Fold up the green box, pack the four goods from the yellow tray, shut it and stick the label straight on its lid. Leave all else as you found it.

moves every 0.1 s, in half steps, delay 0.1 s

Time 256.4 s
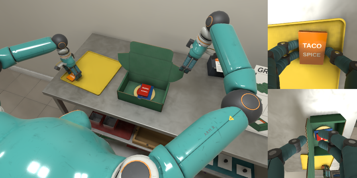C552 R559638386478597509462500407021t500480646i512519646m488519647e573598308 L414689418501600500417501556048t500533645i512468646m488467646e355625371

Lt500491499i500503500m500505500
Lm500506499
Li500505499
Lm500507499
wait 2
L502472499
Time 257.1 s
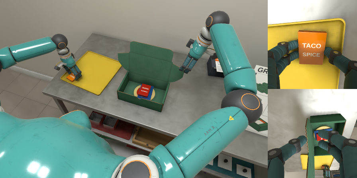C552 R559638386478597509462500407021t500480646i512519646m488519647e573598308 L414689418501600500417500556046t500530646i512467646m488468646e355625371

L509440496e502468507
L538432489500498500500e517468514
L569450478500496502500
L598466468500494502500
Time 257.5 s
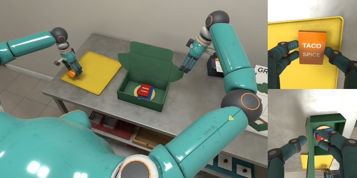C552 R559638386478597510462501407021t500480646i512519646m488519647e573598308 L419678416500600500417500555046t500530646i512467646m488468646e356620373

L613472466500492500500
L618476463500492500500
L618476463500492500500
L621476462500492498500
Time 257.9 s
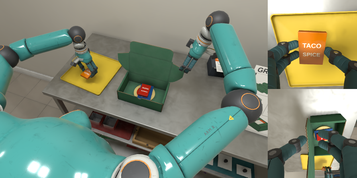C552 R559638386478597509462500407021t500480646i512519646m488519647e573598308 L443672408499600500414499551046t500530646i512467646m488468646e372621379

L621476462499490498500e601490518
L618478463498490500500
L622478466500492500500
L623486468500492498500
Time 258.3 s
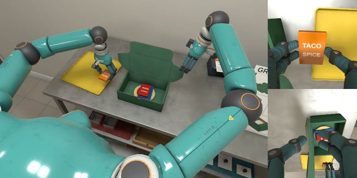C552 R559638386478597509462500407021t500480646i512519646m488519647e573598308 L469667400499600499411500545046t500530646i512467646m488468646e394619383

L625492471500492498500
L624498473500492500500
L624500475500490500500
L619506476502490499500
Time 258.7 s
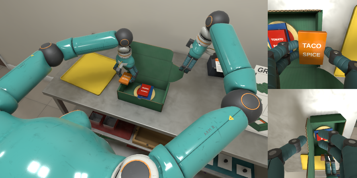C552 R559638386478597509462500407021t500480646i512519646m488519647e573598308 L495666393499600499408500539046t500530646i512467646m488468646e420617379

L608516479502492499500
L574540485
L543564492500498498500
L517568498
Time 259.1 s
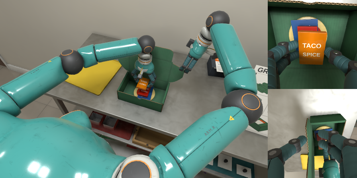C552 R560638386478597510462500407021t500480646i512519646m488519647e573598308 L515672388499600500406499535046t500530646i512467646m488468646e442616368

L506552501t500495499i500503500m500504500
L500528502t500498500i500501500m500501500
Lt500501500i500499500m500499500
Lt500502500i500498500m500498500
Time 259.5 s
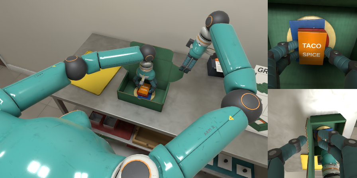C552 R559638386478597510462500407021t500480646i512519646m488519647e573598308 L516681388500600500406500534047t500531646i512467646m488467647e445621365

Lt500503500i500497500m500497500
Lt500504500i500496500m500496500
Lt500507500i500495500m500496500
Li500498500
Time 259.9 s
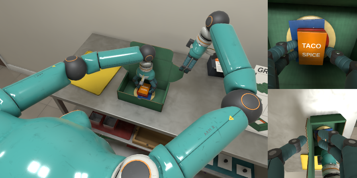C552 R559638386478597509462500407021t500480646i512519646m488519647e573598308 L516681388500600500406500534054t500535646i512463646m488464647e445621365

Lm500499500
hold
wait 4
R504504515500498500500 L492456500e486474513
R508506527500496500500 L482414500500502500500t500496500i500504501m500504500e473454526
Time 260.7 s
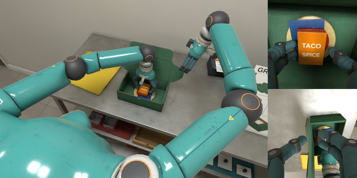C552 R559638386478597509462500407021t500480646i512519646m488519647e573598308 L516681388500600500406500534060t500539646i512462646m488462647e445621365

R503504519 L467400508503520497500t500488500i500512501m500512500e454452536
R501504506 L454414513503540495500t500488500i500512500m500512500
L441420523504558493500t500487500i500513500m500512500
L433426529504572491500t500496499i500503499m500503499
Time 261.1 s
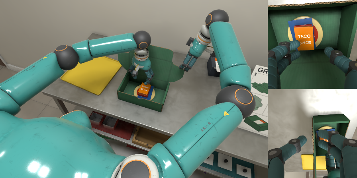C552 R560639390477597509464500407021t500480646i512519646m488519647e571599312 L510662390503600502412501547042t500530646i512471647m488471647e436613372

L432430533504576491500t500485495i500512497m500511497
L432432535504576491500t500495500i500505500m500505500
L439442539504576491500m500503501
L448454545505578489500t500497500i500503500m500503500
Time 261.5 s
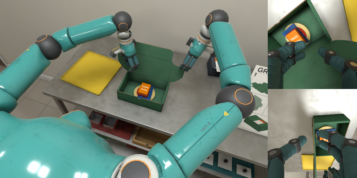C552 R560639390478597509464500407021t500480646i512519646m488519647e571599312 L496647397511599501449505586020t500518644i512481645m488481645e418607380

L462470555505578489500t500483494i500513496m500513496
L472484565505578489500t500502500i500499500m500500501
L479494571507576489500t500507502i500496501
L481498568507572489500m500494502
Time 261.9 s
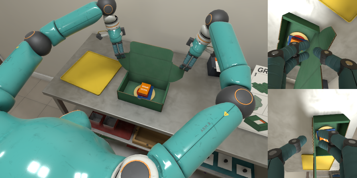C552 R560639390478597509464500407021t500480646i512519646m488519647e571599312 L487640408520598495504504600006t500510642i512488644m488487645e411605382

L490500541505546495500i500497501
L497500514502518499500
hold
hold
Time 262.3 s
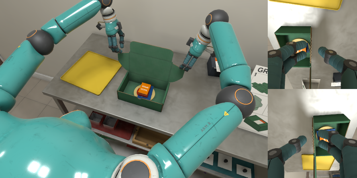C552 R560639390478597509464500407021t500480646i512519646m488519647e571599312 L485639418522597491538500592022t500520645i512481646m488481647e414604381

hold
R498500501 L498502501 B500499500
R495500503 L493500502 B500497500
R491500504 L491500504 B500495500
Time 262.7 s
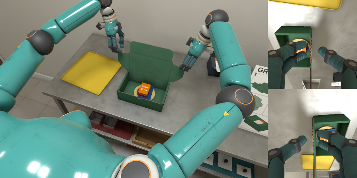C552 R560639390478597509464500407021t500480646i512519646m488519647e571599312 L485640418522597491538500592022t500520645i512481646m488481647e413604381

R488500505 L489500503 B500493500
R484500506 L485500504 B499491500
R480500507 L480500507 B499490500
R476500506 L477500509e481494503 B499488500
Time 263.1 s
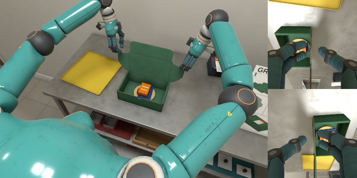C552 R560639390478597509464500407021t500480646i512519646m488519647e572599312 L485639418522597491538500592022t500520645i512481646m488481647e414604381

R475498508 L475500508 B500487501
R475500510 L475500510 B500486501
R472500512 L472502512 B499485500
R470500513 L470500513 B499484500
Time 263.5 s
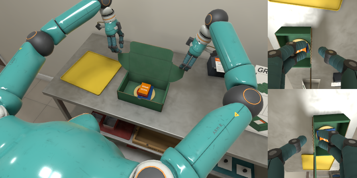C552 R560639390478597509464500407021t500480646i512519646m488519647e576599312 L484640418522597491538500593022t500520645i512481646m488481647e414604379

R470498511 L471498509 B499484500
R470500511 L470498511 B499484500
R469502511 L470502513 B499484500
R470500511 L470500511 B499484501
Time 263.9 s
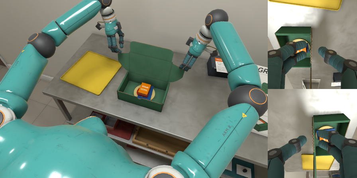C552 R560639390478597509464500407021t500480646i512519646m488519647e580599313 L484639418522597491538500593022t500520645i512481646m488481647e416604377

R473500510 L471500509 B499485501
R473500510 L473500510 B500486500
R475500508 L477500511 B500487500
R477500509 L479500511 B499489500
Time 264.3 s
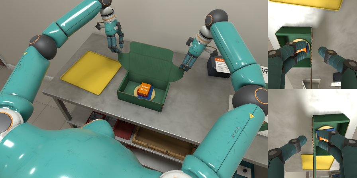C552 R560639390478597509464501407021t500480646i512519646m488519647e583599313 L484639418522597491538500593022t500520645i512481646m488481647e418605375

R482500506 L482502508 B499490500
R485498504 L483500504 B500492500
R488500505e493492504 L487500503 B500494501
R493502504 L493500504 B500496500
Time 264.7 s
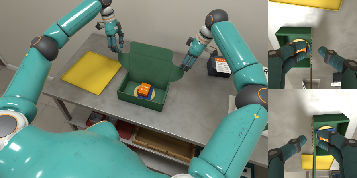C552 R560639390478597509464501407021t500480646i512519646m488519647e585599313 L484639418522597491538500593022t500520645i512481646m488481647e420605373

R495500503 L495500503
hold
hold
hold
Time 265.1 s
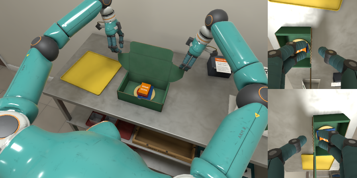C552 R560639390478597509464500407021t500480646i512519646m488519647e585598313 L484639418522597491538500593022t500520645i512481646m488481647e420605373

hold
hold
R498516501 L503518497
R495534503498500500500 L505536495
R493544502498500501500 L506544493498498500500
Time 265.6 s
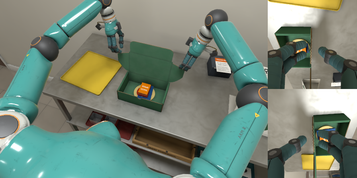C552 R560640391478597509464501407021t500480646i512519646m488519647e585599313 L484640418522597491538500593022t500520645i512481646m488481647e420605373

R495538503498502501500t500505500i500496500m500496500 L508538494t500496500i500504500m500504500
R496524501i500495500m500495500 L505524495i500505500m500505500
Rt500506500i500495500m500495500 Lt500495500i500505500m500505500
Rt500506500i500495500m500495500 Lt500495500i500505500m500505500
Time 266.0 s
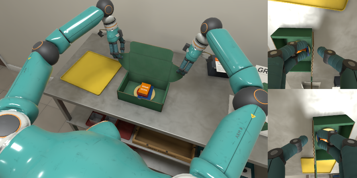C552 R559648391477597508463499407015t500484646i512516647m488516647e585603314 L486649416523597490537501593017t500517645i512484647m488484647e419610373

Rt500505500i500495500m500495500 Lt500496500i500505500m500505500
Rt500506500i500495500m500495500 Lt500495500i500505500m500505500
Rt500505500i500495500m500495500 Lt500496500i500505500m500505500
Rt500505500i500495500m500494500 Lt500496500i500505500m500505500
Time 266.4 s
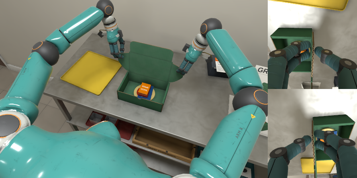C552 R558648391477597508463499407003t500490646i512511647m488511647e585603314 L486649416523597490537501593006t500512645i512489647m488490647e419610373

Rt500501499i500499499m500499499 Lt500495500i500505500m500505500
Rt500507496i500495497m500495497 Lt500497499i500502499m500502499
Rt500513493i500491496m500491495 Lt500492496i500506497m500506497
Rt500517491i500488495m500487494 Lt500486492i500511494m500511494
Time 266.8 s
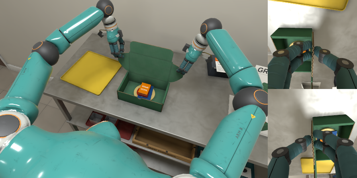C552 R558648391477597508463499407000t500492646i512509646m488509647e585603314 L486648416523597490537501593000t500510646i512492647m488493647e419610373

R500498498500504500500m500488495 L499500498500496502500t500485492i500512494m500512494
R494498490500526500500t500515492 L498500489500472502500t500485492i500512494m500513494
R490498483500550500500 L497500479500448500500
R485498478500562500500e530490470 L498500473500436498500i500512495
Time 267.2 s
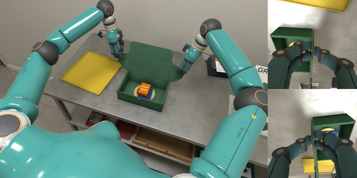C552 R558648390478597509456499410000t500493645i512508646m488508646e587603313 L485649416522597492529501596000t500508645i512493646m488493646e417611373

R482498479500566500500 L500498473500434500500
R478500482500566500500 L505500472500432500500
R477500486500564500500 L511500474500432500500
R476500490500566500500 L512500474500432500500e492496500
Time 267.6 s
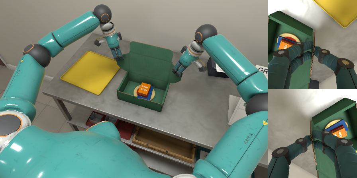C552 R555648386486597518420499440000t500493645i512507646m488509646e592601307 L485648410523597504481500598000t500509645i512494646m488493646e409613372

R473498491500566500500 L514500475500432500500e500492500
R473500493500566502500 L518500478499434498500
R472500495500566500500 L519500480500434498500
R470502495502564500500e482484516 L522504479502434499500
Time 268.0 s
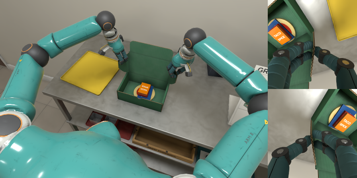C552 R550648384496597523401500484000t500493645i512507646m488509646e591599307 L487648406519597515436500577000t500509645i512494646m488493646e409612372

R471506493506564499500 L522506477505432497500
R472510487513558499500 L517510473508438494500
R472516481519550498500 L512516468515446491500i500510495
R477528470526532496500 L501528461524464487500
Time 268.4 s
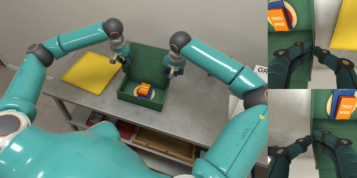C552 R545648383508596527404500529000t500493645i512507646m488509646e588597310 L491649401511596526408500539000t500509645i512494646m488493646e413613373

R483538461533514492500 L492538455530484485500
R486548457535502490500 L484548455534496486500
R491552461535496490500 L483554459536504488500
R494554468533496490500 L485556468535504490500
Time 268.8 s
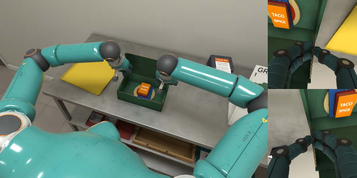C552 R540655375518587547409496542000t500493645i512507646m488508646e592599307 L490655392516587547403504524000t500508645i512494646m488494646e408619371

R494548476531498491500 L490552475529502491500t500489495i500508497m500509497
R495532486520500495500 L493534486518502494500t500496498i500503499m500503499
L497516495t500501500i500499500m500499500
L500504502500500500500t500502500i500498500m500498500
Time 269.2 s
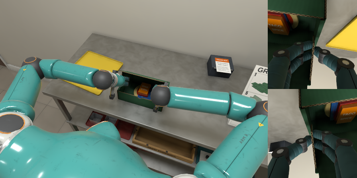C552 R538663370522573565408494539000t500493645i512507646m488508646e594607306 L488664386523573564404506528000t500509645i512494647m488493646e402627369

R502502500 Lt500503500i500496500m500497500
Lt500503500i500495500m500496500
Lt500510500i500489500m500489500
Lt500512500i500490500
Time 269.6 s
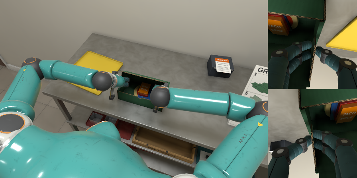C552 R538663370522573565408494539000t500493645i512507646m488508646e594607306 L488664386523573564404506527006t500513645i512490646m488490646e402627369

Lt500506500
Li500496500
hold
hold
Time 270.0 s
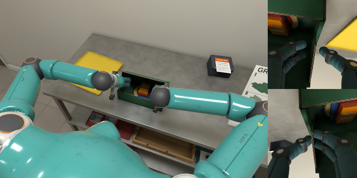C552 R538663370522573565408494539000t500493645i512507646m488508646e594607306 L488664386523573564404506528024t500522645i512480646m488480646e402627369

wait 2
L499496498
L492476482500502502500
L483456467498502501500
L471454474485500492500
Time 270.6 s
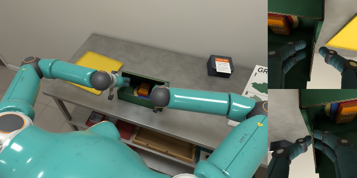C552 R538663370522573565408494539000t500493645i512507646m488508646e594607306 L486661384523573564404506528024t500521645i512480646m488480646e402626369

L457466490470494478500
L443476505457490465500
L439480514447486456500
L447478516443484453500
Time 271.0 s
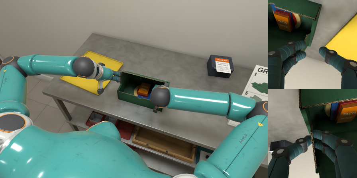C552 R538663370522573565408494539000t500493645i512507646m488509646e594607306 L477654382535582546406529519024t500521645i512480646m488480646e387622365

L462472511444482451500
L479466503443482453500
L491460496443480457500
L502456492440480459500
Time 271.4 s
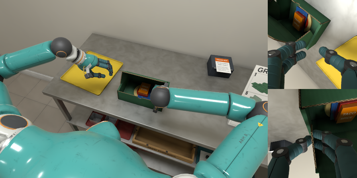C552 R538663370522573565408494539000t500493645i512507646m488509646e594607305 L470647383559579518422561487024t500521645i512480646m488480646e368621353

L511456488441480457500
L518460484443480457500
L528468480444482458500
L547480475459490457500
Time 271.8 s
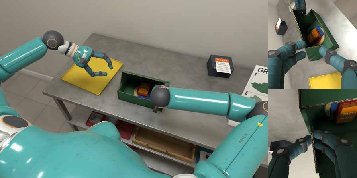C552 R538663370522573565408494539000t500493645i512507646m488509646e594607306 L473637380580561497447567448024t500521645i512480646m488480646e364625349

L563490468476498455500e518568494
L579498464485502453500e530582495
L579504464490502456500
L551504475494500474500
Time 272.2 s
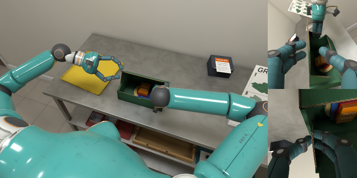C552 R538663370522573565408494539000t500493645i512507646m488509646e594607306 L488635372595530489471569434024t500521645i512480646m488480646e368639348

L519502490497500489500
hold
hold
hold
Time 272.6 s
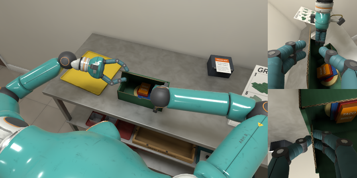C552 R538663370522573565408494539000t500493645i512507646m488509646e594607305 L492635370597522489477570432024t500521645i512480646m488480646e372647347

Rt500516492i500488494m500487494 L519512513
Rt500517491i500487493m500486494 L537524524500500502500
L546530530498500501500
L543526527t500496500i500504500m500504500
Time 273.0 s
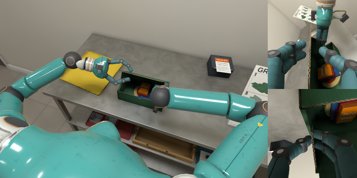C552 R538663370522573565408494539000t500493645i512507646m488508646e594607305 L497638373597522489476569432024t500521645i512480646m488480646e375648349

L527518517t500495500i500505500
L511506507t500495500m500504500
Lt500495500i500505500m500505500
Lt500495500i500505500
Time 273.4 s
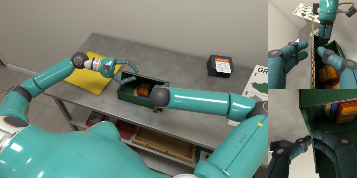C552 R538663370522573565408494539000t500493645i512507646m488508646e594607306 L502641376597522488476569432015t500516645i512484646m488484646e382651352

Lt500495500i500505500m500505500
Lt500495500i500505500m500505500
Lt500495500i500505500m500505500
Lt500495500i500505500m500505500
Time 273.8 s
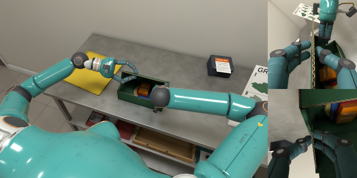C552 R538663370522573565408494539000t500493645i512507646m488508646e594607305 L502641376597522489476569432003t500511646i512490647m488490647e381651352

Lt500501500i500505500m500505500
Lt500496498i500503499m500502499
Lt500488494i500508496m500507496
Lt500481490i500512493m500511494
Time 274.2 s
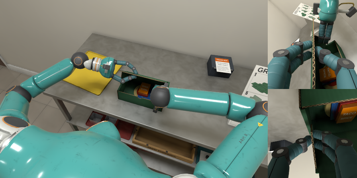C552 R538663370522573565408494539000t500493645i512507646m488508646e594607305 L502641376597522489476569432000t500510646i512493647m488493647e381651352

Lt500481490i500513493m500512494
Rt500513493i500490495m500489495 Li500514493m500513494
Rt500505498i500497499m500496499
Rt500499500i500501500m500501500
Rt500498500i500502500m500502500
Rt500497500i500503500m500503500
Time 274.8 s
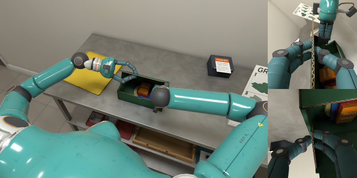C552 R538663370522573565408494539000t500491645i512508646m488510646e594607305 L502641376597522489476569432000t500508645i512493646m488494646e382651352

Rt500496500i500504500m500504500
Rt500488500i500510500m500510500
Ri500509500m500508500
Rt500493500i500507500
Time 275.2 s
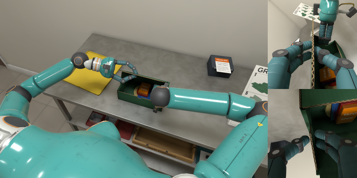C552 R538664370522573564408494539015t500483645i512514646m488516646e594607306 L502641376597522489476569432000t500508645i512493646m488494646e381651352

hold
hold
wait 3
R499496498
R493472480499498498500
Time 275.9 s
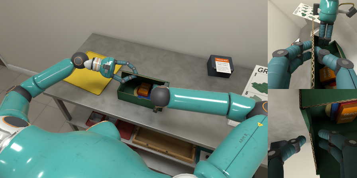C552 R538664370522573564408494539024t500479645i512519646m488520646e594607306 L502641376597522489476569432000t500508645i512493646m488493646e381651352

R493450461494496501500e508458485
R526458453488502522500e545458435
R562480456483512545500t500504500i500497500m500496500
R581500470479526561500t500505500i500496500
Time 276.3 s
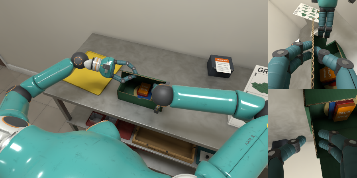C552 R539656363518577562408490539024t500479645i512519646m488520646e598601300 L502641376597522489476569432000t500508645i512493646m488493646e382650352

R580508493478540567500t500505500m500496500
R561518527477556562500t500505500i500496500m500496500
R542524554474568555500t500505500i500496500m500496500 L498504500
R531528565473572551500t500505500i500496500m500496500 L498512493507500498500
